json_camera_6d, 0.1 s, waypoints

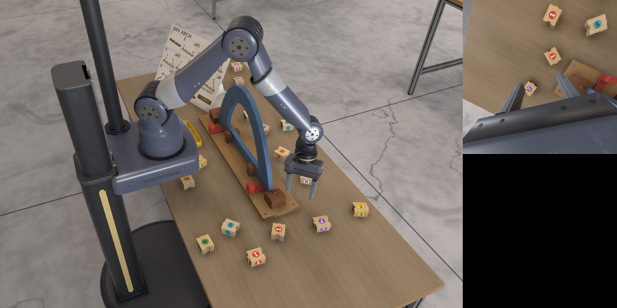R 221 123 1334, -5 88 46, -91 -24 35, 66. Base. Camera 1170, 1 -74 -67
{"arm": {"position": [0.221, 0.123, 1.334], "rotation": [-0.422, 0.402, -0.813, -0.905, -0.238, 0.352], "gripper": 0.066}, "base": [0.000, 0.000, 0.000]}

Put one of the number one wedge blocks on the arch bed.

{"arm": {"position": [0.180, 0.196, 1.373], "rotation": [-0.238, 0.375, -0.896, -0.969, -0.156, 0.192], "gripper": 0.066}, "base": [0.000, 0.000, 0.000]}
